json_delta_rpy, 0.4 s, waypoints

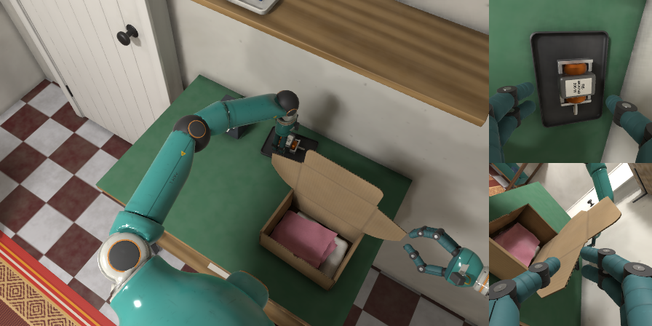R 475 -268 1102, 10 96 -26, 62 15 77, 22, tips 0 -20 145, 12 19 147, -12 20 146. L 678 196 916, 21 2 -98, 97 10 21, 80, tips 0 49 146, 12 -48 147, -12 -48 147. Base. Camera -22 -119 2007, 42 29 -86, 57 -82 0

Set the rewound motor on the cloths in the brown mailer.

{"right": {"position": {"x": 0.0, "y": 0.3, "z": 0.2}, "thumb": {"thumb_x": 0.0, "thumb_y": -0.5, "thumb_z": 0.0}, "index": {"index_x": 0.0, "index_y": 0.3, "index_z": -0.3}, "middle": {"middle_x": 0.0, "middle_y": 0.5, "middle_z": -0.1}}, "left": {"position": {"x": 21.5, "y": -4.3, "z": -63.0}, "rotation": {"roll": 0.3, "pitch": -2.6, "yaw": 4.0}, "thumb": {"thumb_x": 0.0, "thumb_y": 0.2, "thumb_z": 0.0}, "index": {"index_x": 0.0, "index_y": -0.8, "index_z": -0.3}, "middle": {"middle_x": 0.0, "middle_y": 0.0, "middle_z": -0.1}}, "base": {"forward": 0.1, "left": -0.1, "turn_left": 0.0}}
